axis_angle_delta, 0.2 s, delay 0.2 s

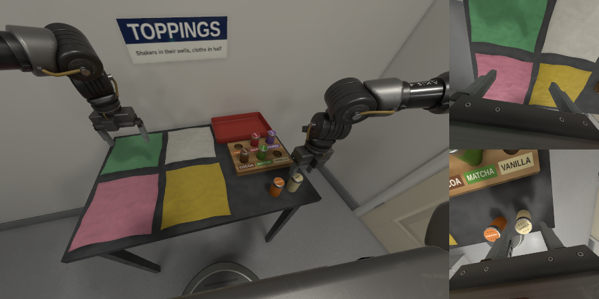R 411 -340 115, 1 0 -100, 7 -100 0, 62. L 574 267 206, 0 0 -100, 0 -100 0, 110. Base. Head -9 46. Camera 129 -13 569, 69 -10 -72, -15 -99 0

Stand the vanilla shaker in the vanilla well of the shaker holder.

right position: -0.4 0.1 -0.8; rotation: 0.18 0.96 0.20 0.3
left position: 0.0 0.0 0.0
base: 0.0 0.0 0.0
